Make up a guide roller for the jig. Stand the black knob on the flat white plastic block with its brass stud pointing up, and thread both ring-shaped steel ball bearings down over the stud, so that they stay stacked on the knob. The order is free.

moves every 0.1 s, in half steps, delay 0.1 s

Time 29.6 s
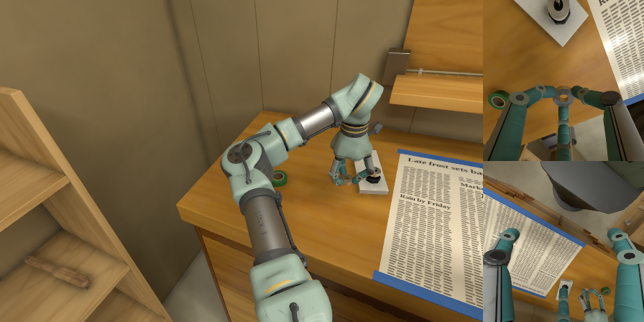C538 R587587306500600500412500548143t500418647i571541647m429541647e649551282 L559629391501600503588500452028t500522646i519489646m481489646e497589360

L609498571504500498500
L604502568
L589506557
L569514545
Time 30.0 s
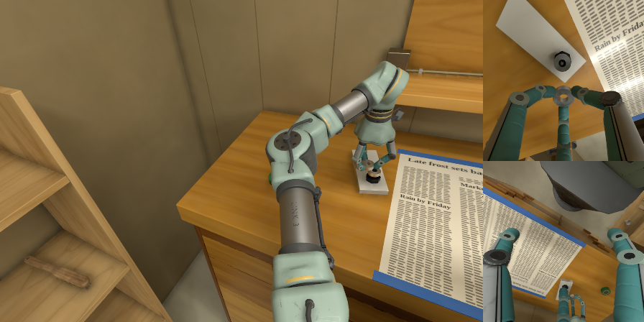C538 R587587306500600500412500548143t500418647i571541647m429541647e649551282 L578630404502600503588500452028t500522646i519489646m481489646e520586360

L544516528
L521516512
hold
L499504497503500499500
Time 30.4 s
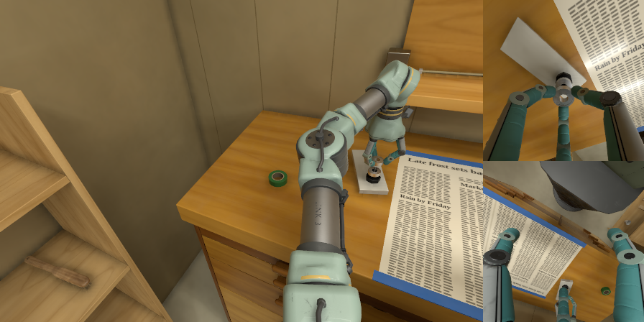C538 R587587306500600500412500548143t500418647i571541647m429541647e649551283 L582633407502600504588500452028t500522646i519489646m481489646e529587358

hold
hold
hold
L502506497
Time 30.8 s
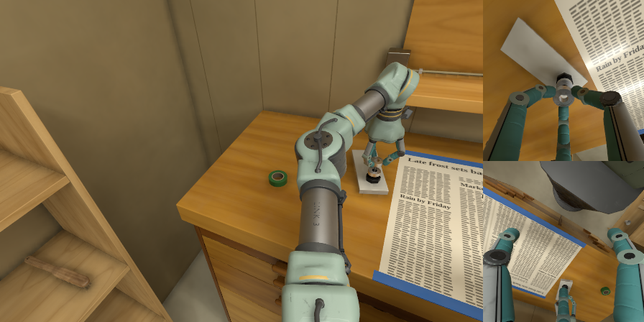C538 R587587306500600500412500548143t500418647i571541647m429541647e649551282 L582633408502600505588500452028t500522646i519489646m481489646e529587359

L502518497
L502526497
L500528496e509528501
L499524495e506526501
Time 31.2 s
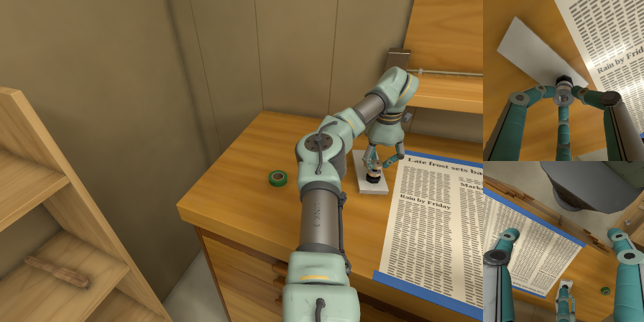C538 R587587306500600500412500548143t500418647i571541647m429541647e649551282 L583637408502600505587501452028t500522646i519489646m481489646e529590359

L499518495i483511491m518509491e507524500
L500508496e508510498
Le509504496
L500498496
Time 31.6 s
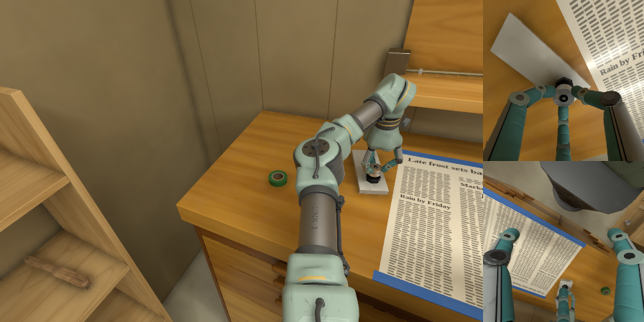C538 R587587306500600500412500548143t500418647i571541647m429541647e649551282 L583640408502600505588500452028t500522646i519489646m481489646e528592359

hold
hold
hold
Lt500493497i491506496m509505496
Lt500501500i499500500m501500500
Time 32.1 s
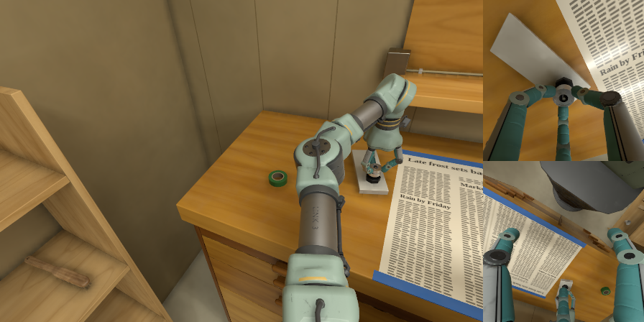C538 R587587306500600500412500548143t500418647i571541647m429541647e649551282 L583640408502600505588500452028t500522646i519489646m481489646e528592359

Lt500502500i501499500m499499500
Lt500502500i502499500m498499500
Lt500503500i503498500m497498500
hold
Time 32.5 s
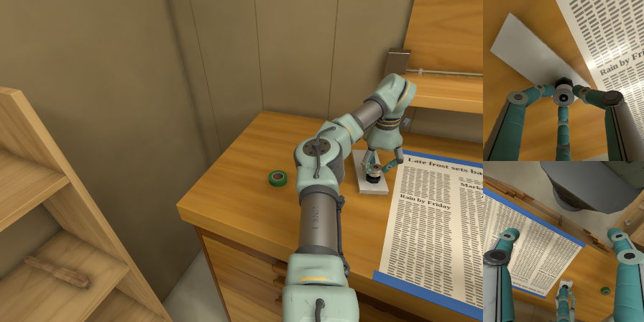C538 R587587306500600500412500548143t500418647i571541647m429541647e649551282 L583640408502600505588500452035t500526646i522487646m478487646e528592359

Lt500502500m498499500
Lt500502500i502499500m498499500
L499486495t500508500i507496500m492496500
L499462495t500514501i512493500m487493501
L493436484
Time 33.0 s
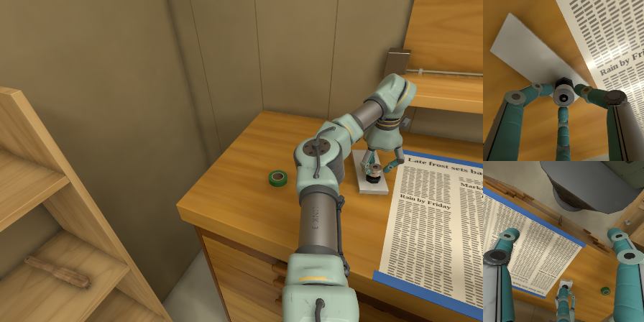C538 R587587306500600500412500548143t500418647i571541647m429541647e649551282 L583638408502600505588500452052t500534646i529483647m471483646e528591359

L484414465i507496500
L474410443t500503500
L464416427
L462434426e439478501
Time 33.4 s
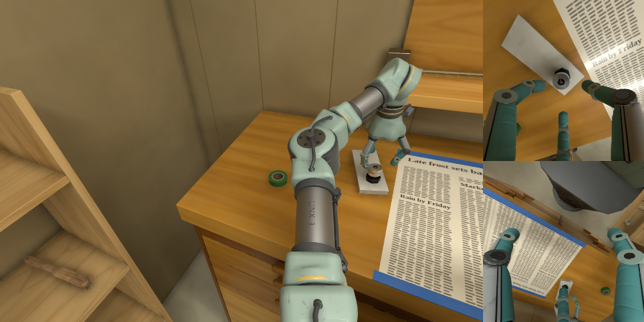C538 R587587306500600500412500548143t500418647i571541647m429541647e649551282 L580626402502600505588501452066t500542647i536480647m465479647e520583359

L466450436
L478468455
L489482475
hold
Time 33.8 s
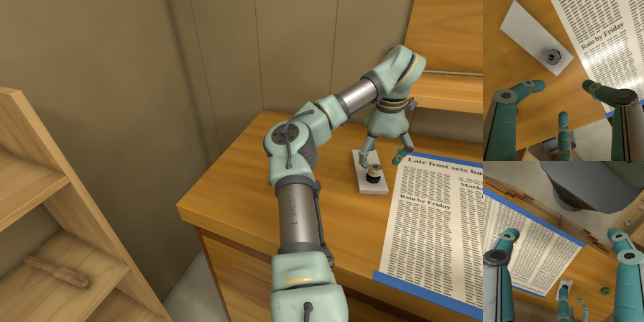C538 R587587305500600500412500548143t500418647i571541647m429541647e649551282 L574618392502600505588501452067t500542647i536479647m464479647e513581359

hold
hold
hold
hold
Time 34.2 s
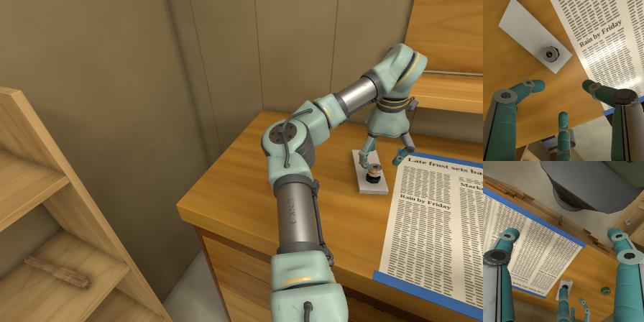C538 R587587306500600500412500548143t500418647i571541647m429541647e649551282 L574618392502600505588500452067t500542647i536479647m464479647e513580359

hold
hold
hold
hold
